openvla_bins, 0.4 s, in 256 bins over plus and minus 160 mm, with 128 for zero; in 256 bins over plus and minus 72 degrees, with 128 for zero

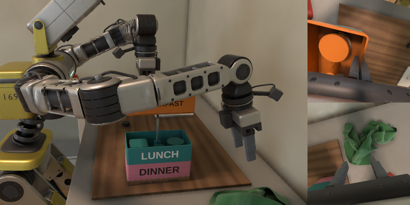R 225 115 658, 24 90 36, 15 33 -93, 56. L -28 -28 838, -2 94 33, -15 -33 93, 3. Base. Camera 1310, 2 -94 -34

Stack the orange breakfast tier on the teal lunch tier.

128 128 128 128 128 128 130 128 141 133 128 128 128 0 128 128 128
